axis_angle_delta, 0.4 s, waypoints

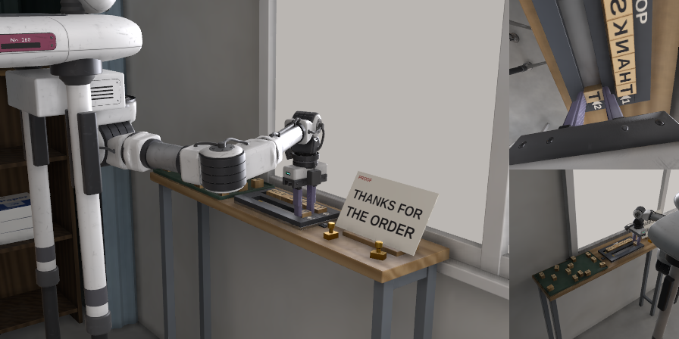R 666 -221 36, 0 0 -100, 100 0 0, 31. Base. Camera -407 -1441 564, 58 77 -25, 80 -60 0

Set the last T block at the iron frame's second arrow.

position: 0.0 0.0 -0.3; rotation: -0.51 -0.86 0.09 0.2; gripper: 4.2
